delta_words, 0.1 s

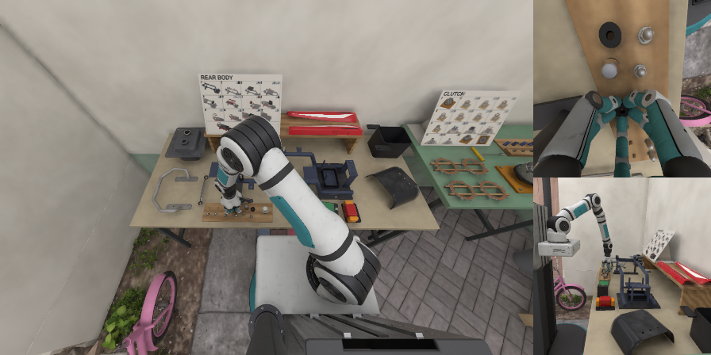R -170 884 382, 0 100 0, -92 0 -40, 18, tips 0 -15 146, 16 -6 144, 10 14 145, -11 15 145, -17 -6 144. Base. Head 0 57. Camera 906, 0 84 54, 100 0 0

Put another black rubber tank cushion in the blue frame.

R right 2 up 31 away 3 close 15t500508496i493502497m494493495r506493495l507503496 B500500500
